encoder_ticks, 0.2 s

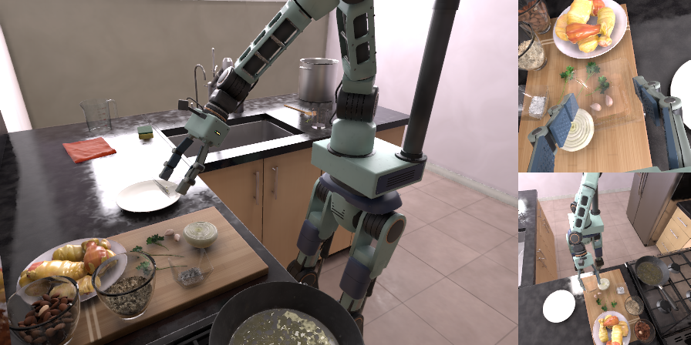R joints -35 26 -55 126 102 33 73, 579 -49 170, 65 10 -75, 15 -99 0, 81. Torso joints 440. Camera 780 692 562, -46 -77 -45, -86 51 1
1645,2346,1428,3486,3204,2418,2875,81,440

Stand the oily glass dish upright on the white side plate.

1685,2383,1415,3471,3246,2400,2910,64,440
